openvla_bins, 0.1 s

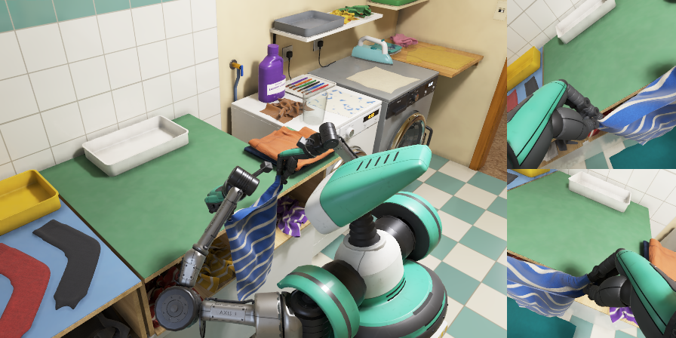R 94 38 1367, -25 92 32, -70 -39 59, 0, tips 18 47 123, 26 52 126, 5 40 121, -10 43 56, -22 42 51. L -75 133 1220, 7 78 62, 70 40 -59, 0, tips 14 -43 124, 25 -49 125, 6 -49 125, -10 -43 56, -22 -42 51. Base. Camera 1791, 0 -83 -55

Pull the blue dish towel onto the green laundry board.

128 128 128 128 128 128 1 128 128 128 128 128 128 128 128 128 128 128 128 128 128 128 128 128 128 128 128 128 0 128 128 128 128 128 128 128 128 128 128 128 128 128 128 128 128 128 128
